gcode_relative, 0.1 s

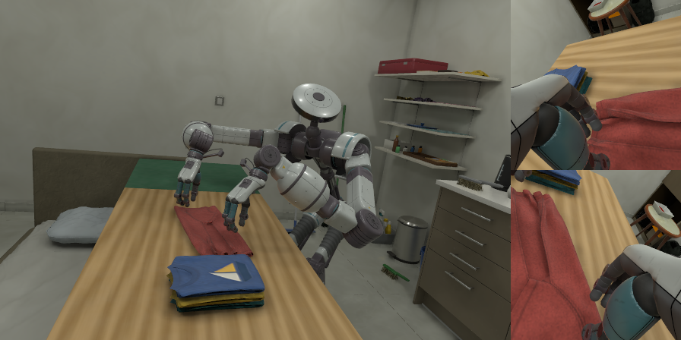R 803 -138 79, -9 -3 -100, 93 35 -10, 36, tips 21 30 153, 30 86 154, 6 86 155. L 839 175 94, -3 -1 -100, -99 -14 3, 37, tips 21 -29 153, 30 -86 155, 6 -86 154. Base. Camera 1663 956 551, -73 -64 -22, -68 73 11

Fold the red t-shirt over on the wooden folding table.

T1 G91 G1 X6.6 Y7.6 Z2.8 A0.0 B-0.3 C3.7 S36.3
T2 G91 G1 X-1.8 Y2.6 Z-0.3 A0.0 B0.0 C1.7 S36.3
